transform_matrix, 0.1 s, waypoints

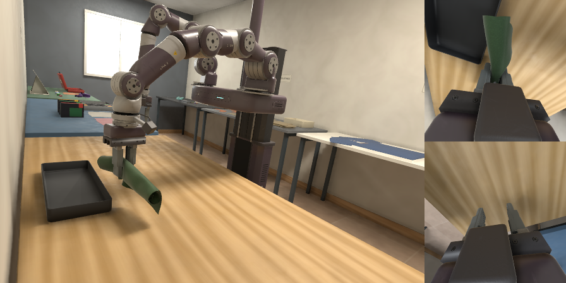R 341 -305 933, 1 0 -100, 97 -23 1, 50. L 600 260 897, 0 1 -100, -99 -17 -1, 23. Base. Camera 813 897 1145, -60 -77 -22, -80 59 12
right matrix: 0.227 0.974 0.008 0.341 0.974 -0.227 -0.003 -0.305 -0.001 0.008 -1.000 0.933; gripper: 0.050
left matrix: 0.168 -0.986 0.004 0.600 -0.986 -0.168 0.014 0.260 -0.013 -0.006 -1.000 0.897; gripper: 0.023
base: 0.000 0.000 0.000

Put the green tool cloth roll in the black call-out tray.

right matrix: 0.226 0.974 0.014 0.340 0.974 -0.226 0.003 -0.305 0.006 0.013 -1.000 0.933
left matrix: 0.168 -0.986 0.004 0.599 -0.986 -0.168 0.011 0.260 -0.010 -0.006 -1.000 0.898; gripper: 0.018
base: 0.008 -0.003 -0.018
